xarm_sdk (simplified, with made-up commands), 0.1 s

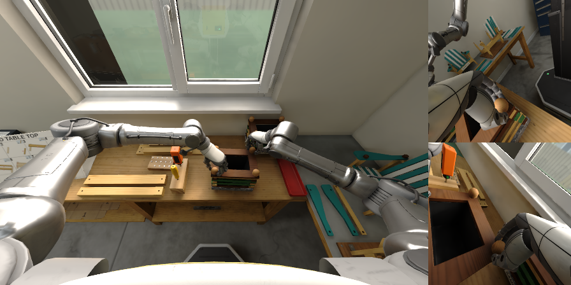R 605 -207 187, 0 -1 -100, 82 57 -1, 27, tips 15 30 134, 25 74 135, 6 73 135, -11 69 132. L 482 -4 188, 0 1 -100, 43 90 1, 28, tips 15 -28 134, 25 -73 135, 6 -73 135, -11 -70 131. Base. Head 0 49. Camera 134 -2 787, 66 0 -75, 0 -100 0
right.set_servo_cartesian([604.7, -206.6, 187.1, -179.5, 0.3, 124.8])
right.set_gripper_position(225)
right.move_thumb(15.2, 29.7, 133.6)
right.move_index(24.9, 73.6, 135.1)
right.move_middle(6.2, 73.2, 135.2)
right.move_ring(-11.1, 69.4, 131.8)
left.set_servo_cartesian([481.9, -3.7, 187.5, 179.3, -0.3, 154.6])
left.set_gripper_position(231)
left.move_thumb(14.9, -28.3, 133.7)
left.move_index(24.7, -72.5, 135.2)
left.move_middle(6.4, -72.9, 135.1)
left.move_ring(-11.2, -69.6, 131.4)
base.move(0.0, 0.0, 0.0)
head.move(-0.1, 48.6)

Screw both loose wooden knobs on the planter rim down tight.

right.set_servo_cartesian([605.6, -207.6, 187.8, -179.9, -0.1, 153.8])
right.set_gripper_position(250)
right.move_thumb(15.1, 28.4, 133.9)
right.move_index(24.8, 74.9, 135.0)
right.move_middle(6.3, 74.3, 135.0)
right.move_ring(-11.1, 71.7, 131.8)
left.set_servo_cartesian([480.8, -3.8, 187.7, 179.7, -0.2, 183.6])
left.set_gripper_position(264)
left.move_thumb(15.0, -26.6, 134.0)
left.move_index(24.7, -75.2, 135.2)
left.move_middle(6.4, -75.2, 134.8)
left.move_ring(-11.2, -71.9, 131.4)
head.move(-0.2, 48.6)
